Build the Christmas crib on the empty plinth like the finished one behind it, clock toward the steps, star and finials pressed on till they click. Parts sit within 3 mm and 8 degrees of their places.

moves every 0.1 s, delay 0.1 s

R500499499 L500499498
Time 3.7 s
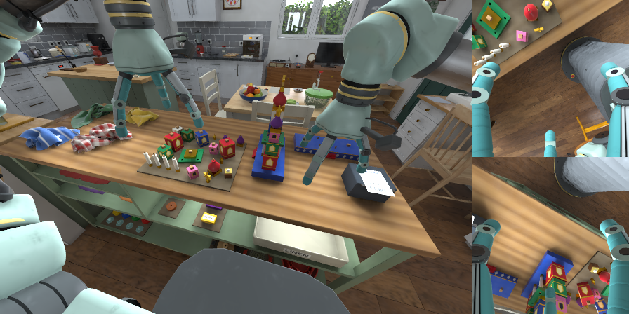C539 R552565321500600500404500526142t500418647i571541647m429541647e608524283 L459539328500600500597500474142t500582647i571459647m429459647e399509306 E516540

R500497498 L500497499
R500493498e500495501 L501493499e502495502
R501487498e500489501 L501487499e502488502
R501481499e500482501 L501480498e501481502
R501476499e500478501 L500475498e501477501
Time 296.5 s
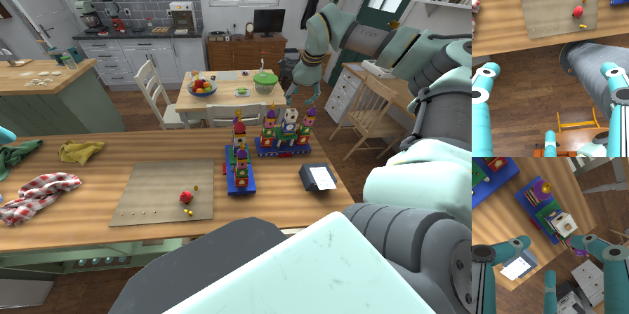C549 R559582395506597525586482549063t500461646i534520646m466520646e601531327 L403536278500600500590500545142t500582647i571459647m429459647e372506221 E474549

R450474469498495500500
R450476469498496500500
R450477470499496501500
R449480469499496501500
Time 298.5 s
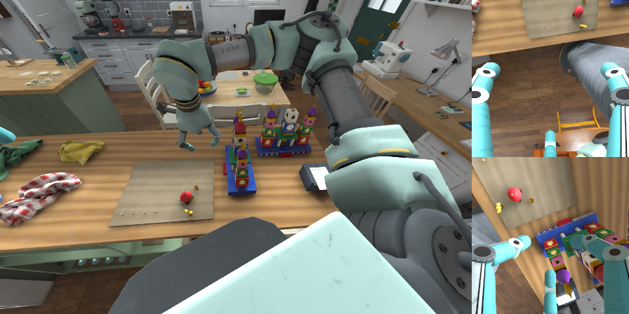C549 R470590341500598518569487571063t500461646i534520646m466520646e538527344 L403536278500600500590500545142t500582647i571459647m429459647e372506221 E474549

R472550482499495500500
R472551482499495500500
R472551482499496500500
R474550483499496500500
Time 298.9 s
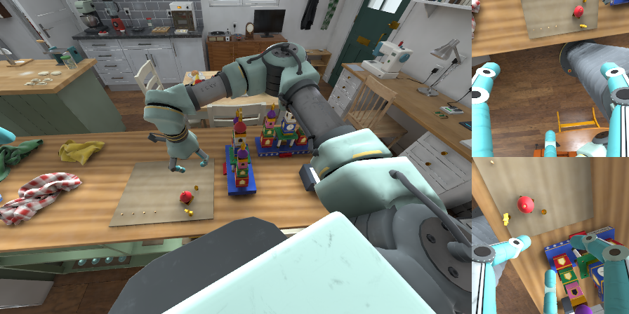C549 R460609335500599516564487576063t500461646i534520646m466520646e524539344 L403536278500600500590500545142t500582647i571459647m429459647e372506221 E474549

R476548484499496501500
R479544486499496501500
R484539489499496501500
R488532492499497500500
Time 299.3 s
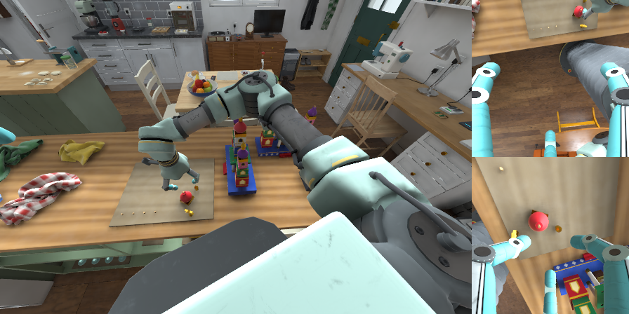C549 R449628328500599515560488579063t500461646i534520646m466520646e513552342 L403536278500600500590500545142t500582647i571459647m429459647e373506221 E474549

R493526495
R497518497
hold
R501502499
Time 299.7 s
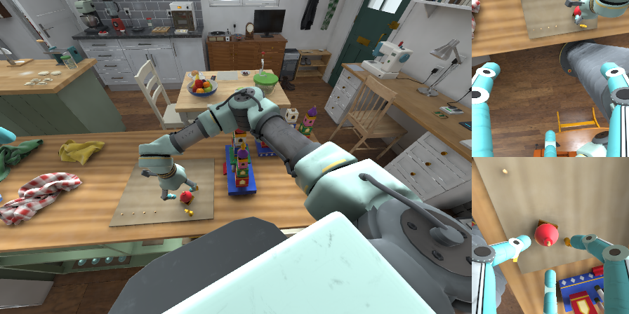C549 R445641326500599514557489581063t500461646i534520646m466520646e508560339 L403536278500600500590500545142t500582647i571459647m429459647e373506222 E474549

hold
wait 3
R502498500
R503498500
R504498501
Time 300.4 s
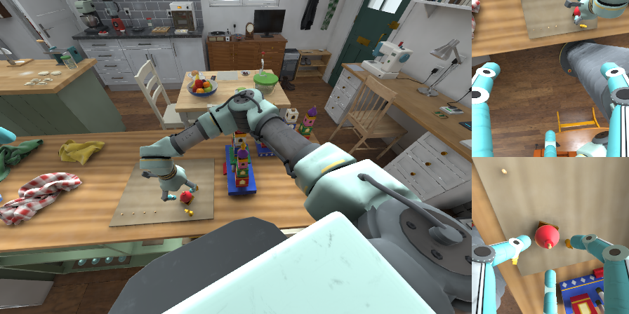C549 R444642326499599514558489581063t500461646i534520646m466520646e508561339 L403536278500600500590500545142t500582647i571459647m429459647e373506222 E474549

R503499500
hold
hold
R501512499e499513498
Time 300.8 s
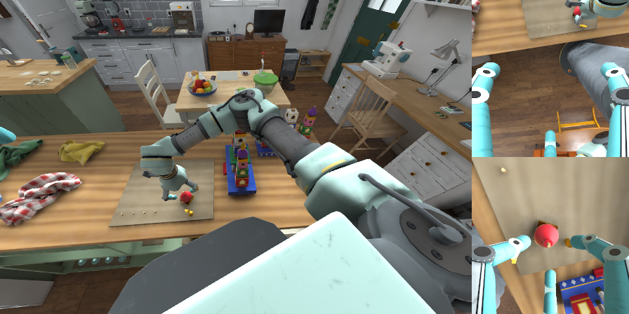C549 R445642326499599514558489581063t500461646i534520646m466520646e508561340 L403536278500600500590500545142t500582647i571459647m429459647e372506222 E474549

R501524500e500522497
R502532500
R501531500501499501500
R501525499
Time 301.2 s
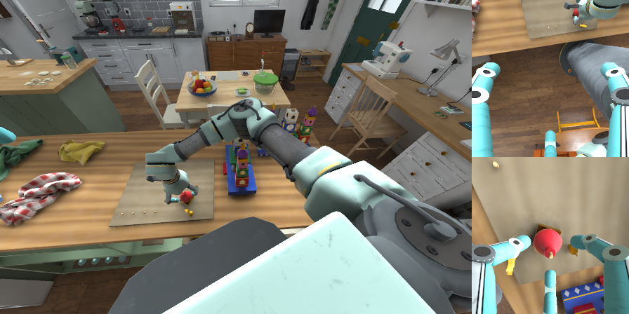C549 R445651326499599514558489581063t500461646i534520646m466520646e508567339 L403536278500600500590500545142t500582647i571459647m429459647e373506222 E474549

R501519499
R501510499
hold
hold
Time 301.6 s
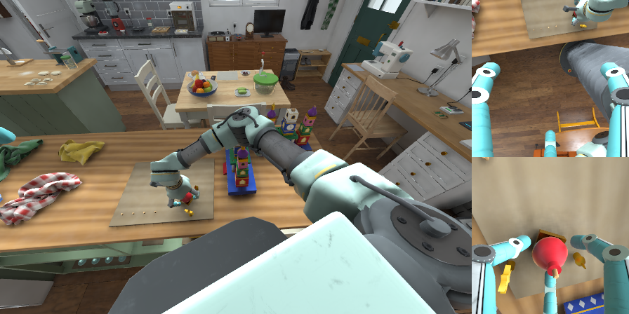C549 R445658326499599514557489581063t500461646i534520646m466520646e508572337 L403536278500600500590500545142t500582647i571459647m429459647e373506221 E474549

hold
Rt500504500i496498500m504498500
hold
Ri496498500
Rt500504500i496497500m504498500
Ri496497500m504498500
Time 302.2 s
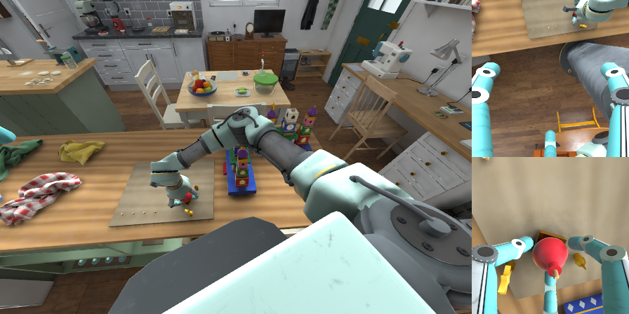C549 R445658326499599514557489581055t500464646i531518646m469518646e508573337 L403536278500600500590500545142t500582647i571459647m429459647e373506222 E474549

Rt500504500m504498500
Rt500503500i496498500m504498500
Rt500503500i496498500m504498500
Rt500501500i497498499m503498499
Rt500507498i489494496m511494496
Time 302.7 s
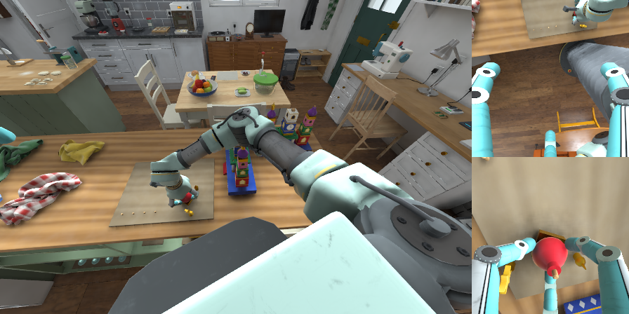C549 R445658326498599514557489581047t500468646i527516647m473516647e508573337 L403536278500600500590500545142t500582647i571459647m429459647e373506222 E474549

Rt500514495i482490492m518489492
Rt500516494i480489491m520489491
hold
hold
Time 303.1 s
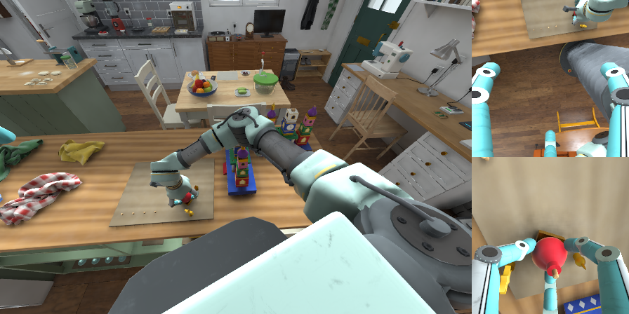C549 R445658326498599514557489581044t500470646i526515646m474515646e508573337 L403536278500600500590500545142t500582647i571459647m429459647e373506222 E474549

R502484500500501500500
R503468500500502500500
R505450502500505500500i484490493m518488492
R507442504500507500500
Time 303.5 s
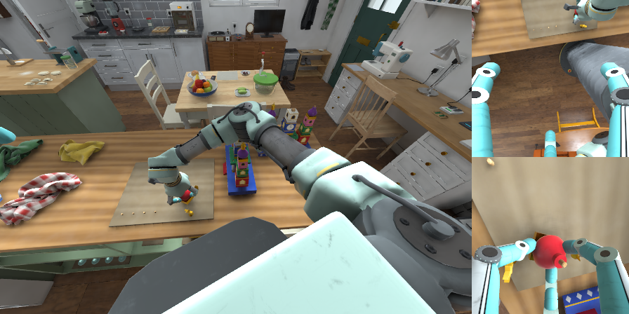C549 R445653326499599514558489581040t500470646i522514645m476515645e508569338 L403536278500600500590500545142t500582647i571459647m429459647e373506222 E474549

R511437506500509500500i487490494m516488493
R515437508500509500500
R518438510500509500500e521462508
R521440513500509500500m515487492
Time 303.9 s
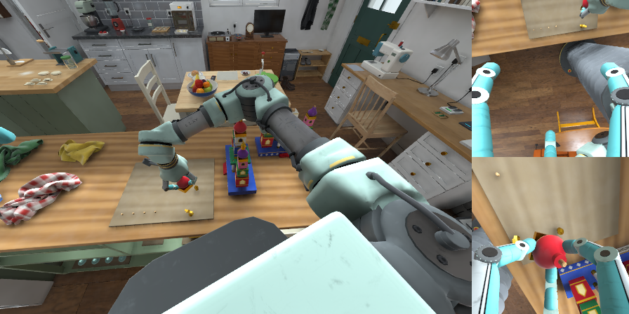C549 R449628329500599515567489574040t500469646i523513645m476515646e513554342 L403536278500600500590500545142t500582647i571459647m429459647e373506222 E474549

R524442515500509500500
R526443517500509500500
R527444518500509500500
R528444518500508500500
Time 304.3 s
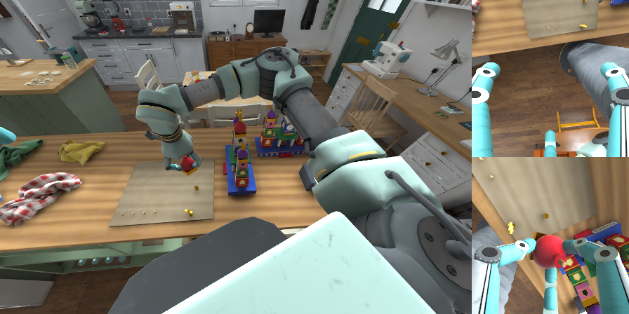C549 R457607335501599515575489565040t500469646i523513645m476515646e522540344 L403536278500600500590500545142t500582647i571459647m429459647e372506221 E474549

R529444518500508500500t500516494i488490494m514486492
R529444518500509500500
R529445518500509500500
R530446519500509500500
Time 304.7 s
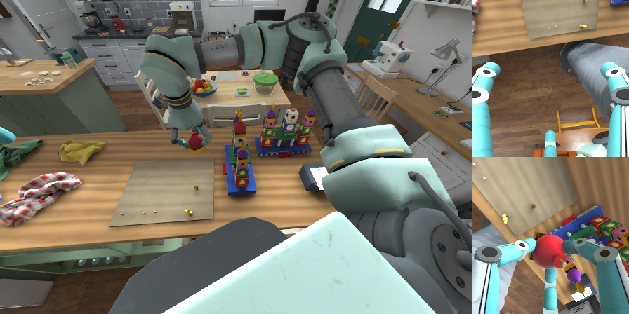C549 R467587342502599515582490557040t500469646i523513645m476514646e534526343 L403536278500600500590500545142t500582647i571459647m429459647e372506221 E474549

R533449521500509500500
R537453524500509500500
R541460527500509499500
R545467530500509499500i489489495m514485492
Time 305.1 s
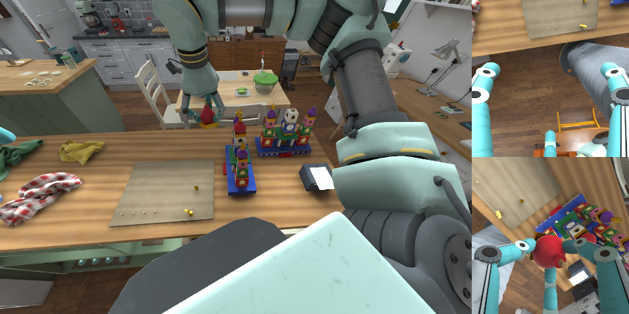C549 R477570349504599514587490548040t500469646i522513645m476514646e546515340 L403536278500600500590500545142t500582647i571459647m429459647e372506221 E474549

R549476533500509500500
R552483534500508500500
R553491535501508500500
R553497535501509500500
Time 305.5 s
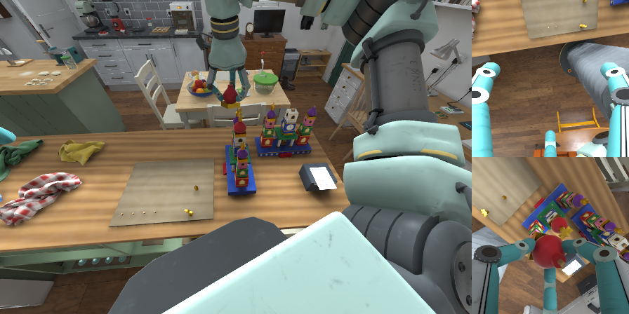C549 R497560363505599513592490537040t500469646i522513645m475513646e560510336 L403536278500600500590500545142t500582647i571459647m429459647e372506221 E474549

R553502535501509500500
R552506535500509499500e525513499
R552510535500509499500
R551514534500509499500t500516494i491490495m514485492
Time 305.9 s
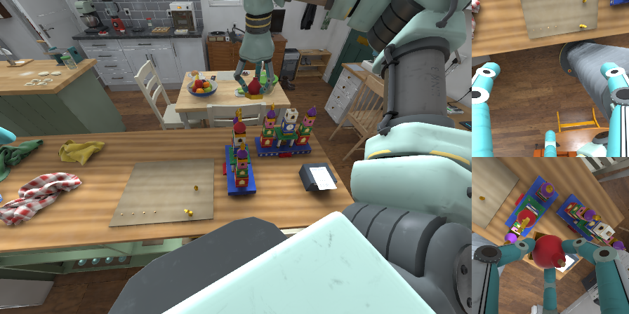C549 R516561377507599513596490526040t500469646i522513645m475513646e572513335 L403536278500600500590500545142t500582647i571459647m429459647e372506221 E474549

R550519533501509500500
R548523532501508500500
R547527531501508500500
R546529530501509500500
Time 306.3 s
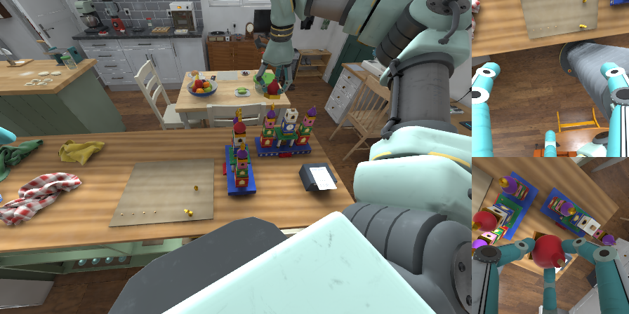C549 R535569390508599512598490515040t500468646i522512645m475513645e580519334 L403536278500600500590500545142t500582647i571459647m429459647e372506221 E474549

R545531529501509500500
R544531529501509499500i492490496m513486493
R541530527501508499500
R538529525501508500500
